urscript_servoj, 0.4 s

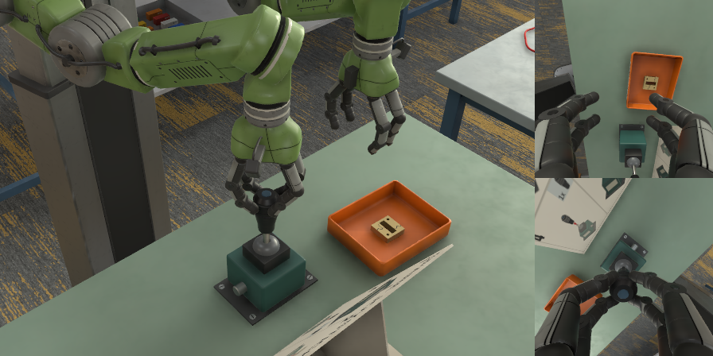R joints -4 -28 87 54 119 149 -81, 459 -172 188, 0 0 -100, -91 -41 0, 13, tips 20 -14 144, 18 15 145, -18 12 144, -18 -13 145. L joints -18 -8 66 59 112 157 -65, 487 67 180, 0 0 -100, 97 -26 0, 70, tips 19 43 146, 18 -43 146, -18 -43 147, -18 42 146. Torso joints 821. Base. Camera 854 -740 827, -43 62 -65, 82 57 0
servoj([-0.0683, -0.4887, 1.5254, 0.9358, 2.0771, 2.5996, -1.4169]) # right
rq_move(229) # right
set_thumb([0.020, -0.014, 0.144]) # right
set_index([0.018, 0.015, 0.145]) # right
set_middle([-0.018, 0.012, 0.144]) # right
set_ring([-0.018, -0.013, 0.145]) # right
servoj([-0.3113, -0.1481, 1.1448, 1.0304, 1.9631, 2.7351, -1.1300]) # left
rq_move(114) # left
set_thumb([0.019, 0.043, 0.146]) # left
set_index([0.018, -0.043, 0.146]) # left
set_middle([-0.018, -0.043, 0.147]) # left
set_ring([-0.018, 0.042, 0.146]) # left
set_torso([0.821])
set_base([0.000, 0.000, 0.0000])

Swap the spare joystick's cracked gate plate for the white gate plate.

servoj([-0.0639, -0.4391, 1.4118, 1.0467, 1.9867, 2.7131, -0.6625]) # right
rq_move(254) # right
set_thumb([0.019, 0.014, 0.127]) # right
set_index([0.018, -0.028, 0.115]) # right
set_middle([-0.018, -0.027, 0.116]) # right
set_ring([-0.018, 0.028, 0.115]) # right
servoj([-0.3119, -0.1484, 1.1415, 1.0336, 1.9643, 2.7335, -1.1279]) # left
set_thumb([0.019, 0.043, 0.147]) # left
set_middle([-0.018, -0.044, 0.147]) # left
set_ring([-0.018, 0.043, 0.146]) # left
set_torso([0.822])
set_base([0.000, 0.000, 0.0002])
